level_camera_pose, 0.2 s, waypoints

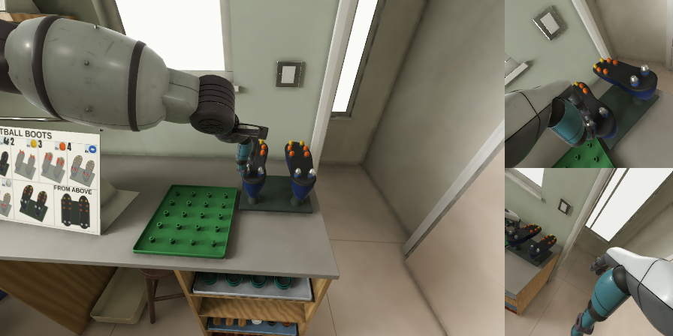R 449 45 202, 0 100 0, 5 0 100, 119, tips 21 -14 152, 30 130 154, 6 130 155. L -18 341 472, -2 100 3, -32 2 -95, 2, tips 20 -41 153, 26 -71 155, 9 -55 79. Base. Head 3 36. Camera 515, 0 59 81, 100 0 0
R612511301500600500505500600119t500500500i500500500m500500500 L495585368498600503468502405002t500500500i500500500m500500500 B500500500 E500500

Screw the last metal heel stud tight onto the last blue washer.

L496586368501600502441502419000t505481494i502520492m500499499
